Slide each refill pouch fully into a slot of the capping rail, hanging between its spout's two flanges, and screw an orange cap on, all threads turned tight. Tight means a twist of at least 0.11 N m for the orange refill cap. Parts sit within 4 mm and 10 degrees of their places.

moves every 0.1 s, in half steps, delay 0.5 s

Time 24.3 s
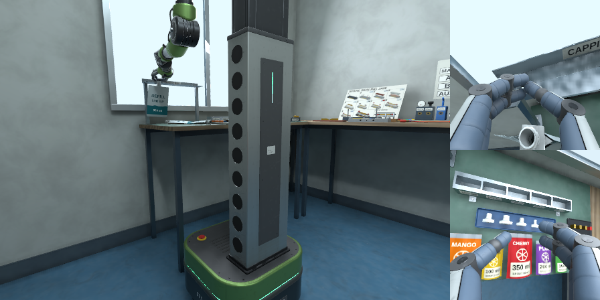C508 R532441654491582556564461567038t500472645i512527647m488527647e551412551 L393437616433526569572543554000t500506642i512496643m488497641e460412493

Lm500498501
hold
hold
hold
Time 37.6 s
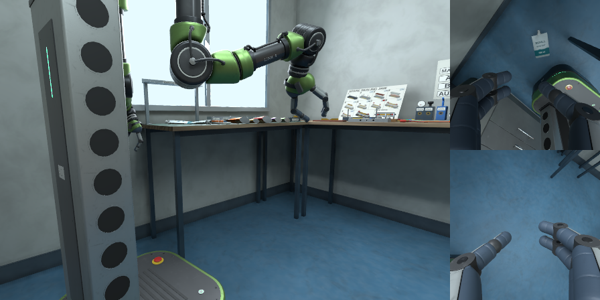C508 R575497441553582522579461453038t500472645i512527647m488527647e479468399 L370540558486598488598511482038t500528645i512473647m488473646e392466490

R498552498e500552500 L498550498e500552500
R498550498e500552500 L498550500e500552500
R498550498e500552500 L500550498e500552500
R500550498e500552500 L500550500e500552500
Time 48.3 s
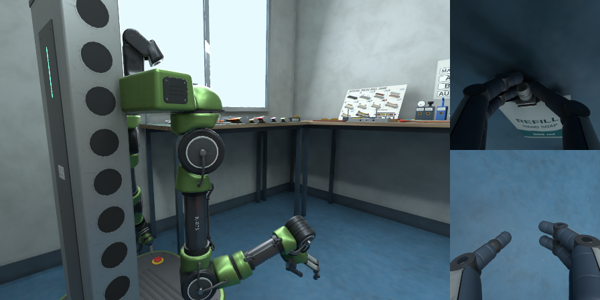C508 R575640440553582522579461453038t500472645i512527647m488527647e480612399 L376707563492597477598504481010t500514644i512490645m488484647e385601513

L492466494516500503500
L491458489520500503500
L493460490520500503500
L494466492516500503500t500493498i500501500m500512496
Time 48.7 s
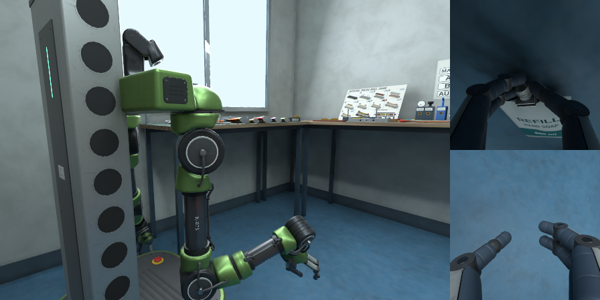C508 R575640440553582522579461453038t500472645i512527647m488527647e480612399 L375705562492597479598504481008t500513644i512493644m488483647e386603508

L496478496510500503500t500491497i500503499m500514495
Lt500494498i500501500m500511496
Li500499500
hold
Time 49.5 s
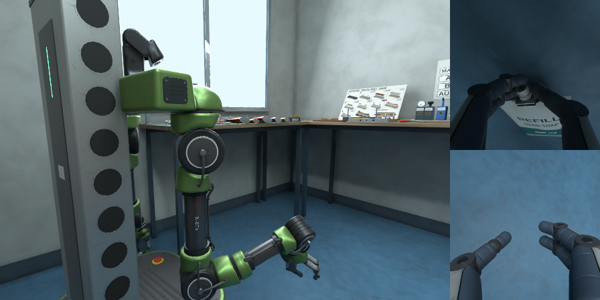C508 R575640440553582522579461453038t500472645i512527647m488527647e480612399 L373696560489599494598510482007t500513644i512495644m488483647e391609491

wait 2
L500496500498502506500
L500490500495504514500
L498484498491508524500
L494480492490510531500
L491480487488510537500
L485480483488510541500
L481480479487508543500
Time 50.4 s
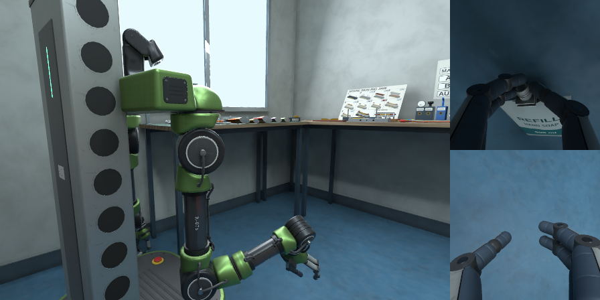C508 R575640440553582522579461453038t500472645i512527647m488527647e480612399 L373696560487599493598511481008t500513644i512494644m488483647e392609491

L478482473489506545500
L476482469491504548500
L472482468493504548500
L470484466495504548500m500512495
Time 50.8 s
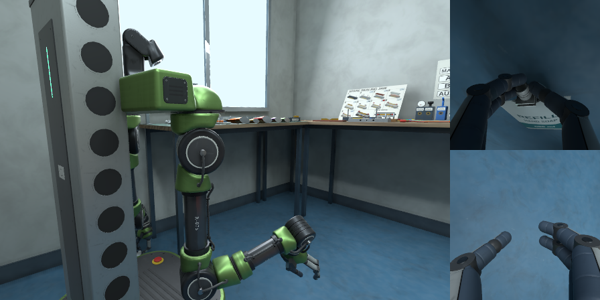C508 R575640440553582522579461453038t500472645i512527647m488527647e480612399 L372693559469594489593528475008t500513644i512494644m488483647e394610490

L468484464499504546500
L468484460501506546500
L468484458503506546500
L470484458505508548500
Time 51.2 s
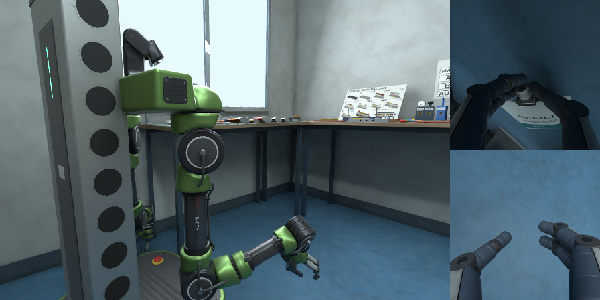C508 R575640440553582522579461453038t500472645i512527647m488527647e480612399 L367689554444581485581550469008t500513644i512494644m488483647e397611486

L472486458505508546500
L474486456507510546500
L476484457507512545500
L478482457509516545500
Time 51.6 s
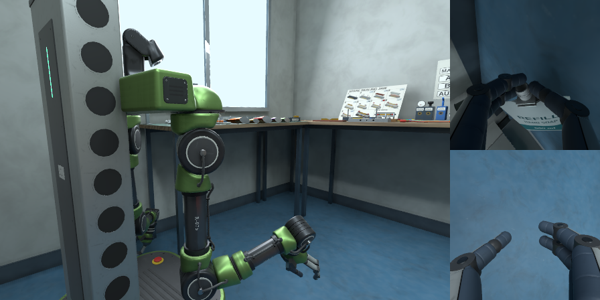C508 R575640440553582522579461453038t500472645i512527647m488527647e480612399 L361686548423563486563570467008t500514644i512494644m488484646e399611479

L482480459510518543500
L488480461512522541500
L492480465514522537500
L497484474510518527500
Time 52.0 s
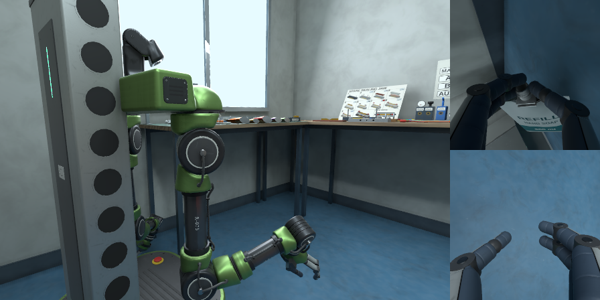C508 R575640440553582522579461453038t500472645i512527647m488527647e480612399 L356683541408540492540586467008t500514644i512494644m488484646e399612471

L499490486507510516500
hold
hold
hold
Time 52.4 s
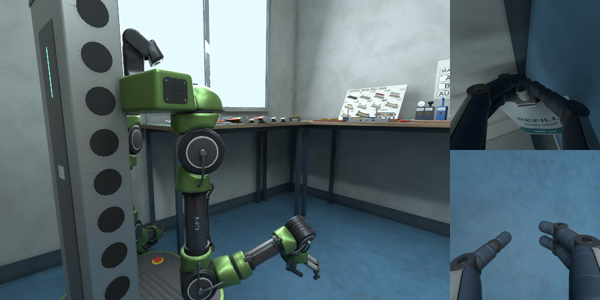C508 R575640440553582522579461453038t500472645i512527647m488527647e480612399 L353679534401515504514594470008t500514644i512494644m488484646e398611462

hold
hold
hold
R498496500 L500496500
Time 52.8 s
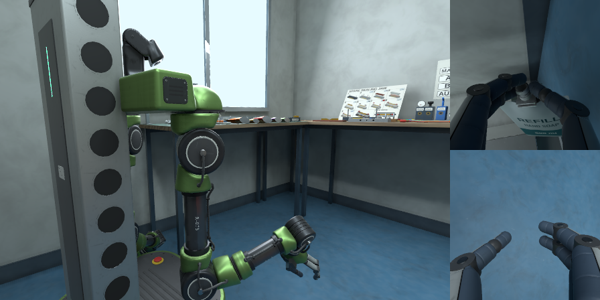C508 R576640440553582522579461453038t500472645i512527647m488527647e480612399 L353677532401505511502596473008t500514644i512494644m488484646e397611459

R498490500e500492500 L500490500e500492500
R498482500e500482500 L500482500e500482500
R500474500e500472500 L500474500e500472500
R500466500e500464500 L500466500e500466500
R500458500e500458500 L500458500e500458500
R500450500e500452500 L500450500e500452498
R500442498e502448500 L500444500e500448496
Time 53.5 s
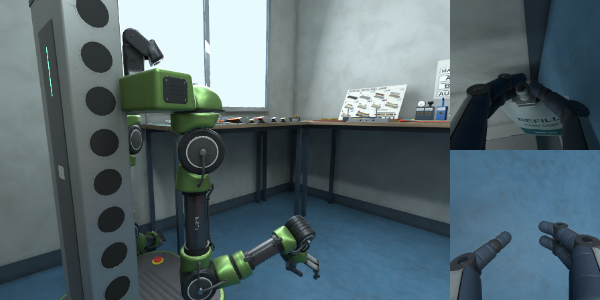C508 R575639440553582522579461453038t500472645i512527647m488527647e480611399 L353676532401505511502596473008t500514644i512494644m488484646e397610459

R500436498e504448500 L500438500e500446494
R500438498e502448500 L500440500e500446494
R500440500e502448500 L498442498e500448496
R500446500e500448500 L498446498e500448498
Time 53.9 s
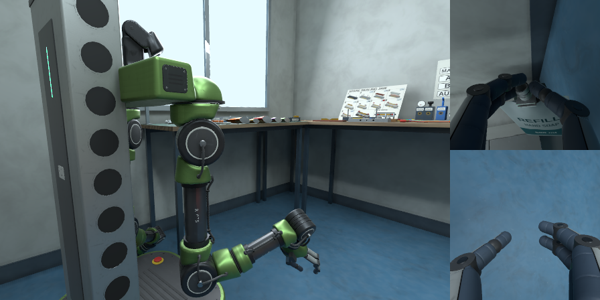C508 R575632440553582522579461453038t500472645i512527647m488527647e480604399 L353669532401505511502596473008t500514644i512494644m488484646e397603459

R500448500e500448500 L498448498e500448500
R498448500e498448500 L500448500e500448500
R498448500e500448500 L500448500e500448500
R498448500e498448500 L500450500e500448502
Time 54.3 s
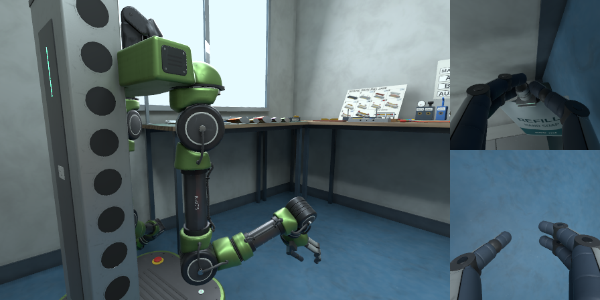C508 R575622440553582522579461453038t500472645i512527647m488527647e480595399 L353659532401505511502596473008t500514644i512494644m488484646e397594458

R500448500e500448500 L500448500e500448500
R500450500e500448500 L500450500e500448502
R500446500e500448500 L500446500e500448500
R500446498e500448500 L500448500e500448500
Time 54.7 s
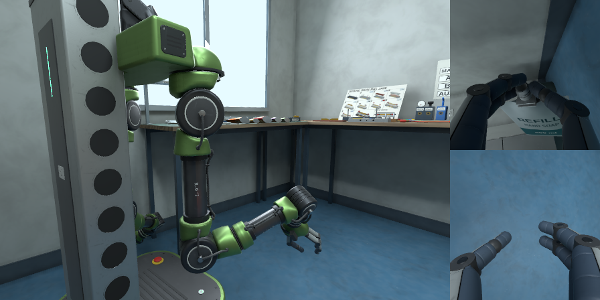C508 R575613440553582522579461453038t500472645i512527647m488527647e480586399 L353650532401505511502596473008t500514644i512494644m488484646e397585458

R500446498e500448500 L500448500e500448500
R500446498e500448500 L500446500e500448498
R498446500e500448500 L500446500e500448498
R498448500e500448500 L500448498e500448498
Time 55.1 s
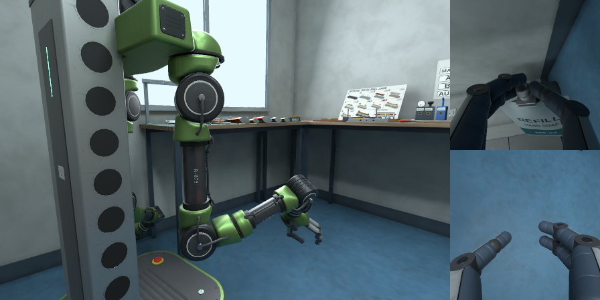C508 R575604440553582522579461453038t500472645i512527647m488527647e480577399 L353641532401505511502596473008t500514644i512494644m488484646e397576458

R498448500e500448500 L498450498e500448500
R500450500e500448500 L498450500e500448500
R500450500e500448500 L498450500e500448502
R500446500e500448500 L500446500e500448500
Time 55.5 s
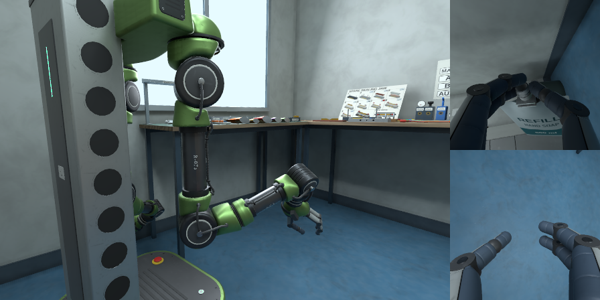C508 R575595440553582522579461453038t500472645i512527647m488527647e480568399 L353632532401505511502596473008t500514644i512494644m488484646e397567458

R500446498e500448500 L500446500e500448500
R500446498e500448500 L500448500e500448500
R500446498e500448500 L500448500e500448500
R498448500e500448500 L500448500e500448500
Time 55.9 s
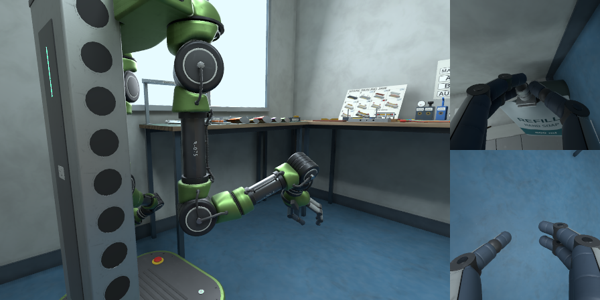C508 R575586440553582522579461453038t500472645i512527647m488527647e480559399 L352623532401505511502596473008t500514644i512494644m488484646e397558458

R498446500e500448500 L500446500e500448498
R498450500e498448500 L500450498e500448500
R500448500e500448500 L500450498e500448500
R500448500e500448500 L498450498e500448500
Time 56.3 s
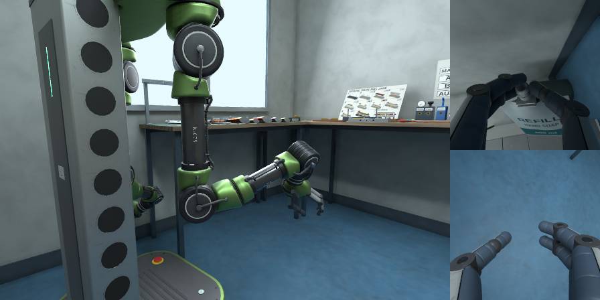C508 R576577440553582522579461453038t500472645i512527647m488527647e480550399 L353614532401505511502596473008t500514644i512494644m488484646e397549458

R500448500e500448500 L498448500e500448500
R498446498e500448500 L498446500e500448500
R498448498e500448500 L500448500e500448500
R498448498e500448500 L500448500e500448500
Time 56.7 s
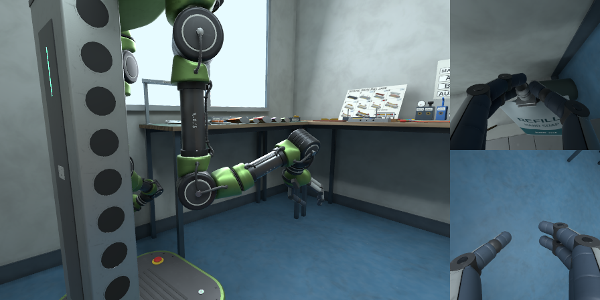C508 R575568440553582522579461453038t500472645i512527647m488527647e480541399 L353605532401505511502596473008t500514644i512494644m488484646e397540458

R500448500e500448500 L500448500e500448500
R500446500e500448500 L500448500e500448500
R500446500e500448500 L500448500e500448500
R498448500e500448500 L500448498e500448500
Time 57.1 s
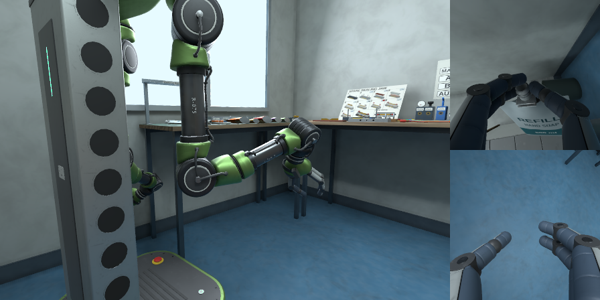C508 R575559440553582522579461453038t500472645i512527647m488527647e480532399 L353596532401505511502596473008t500514644i512494644m488484646e397531458

R498450498e498448500 L498452498e500448502
R498456498e496448500 L498458498e502448504
R500464498e496454500 L498466500e502454506
R500474500e498466500 L500472500e502466504
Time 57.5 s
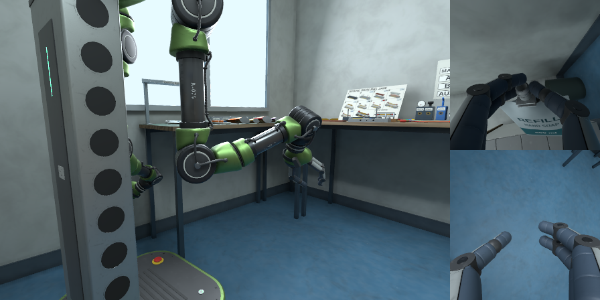C508 R575550440553582522579461453038t500472645i512527647m488527647e480523399 L353587532401505511502596473008t500514644i512494644m488484646e397522458

R500482500e500478500 L500480500e500480502
hold
hold
hold
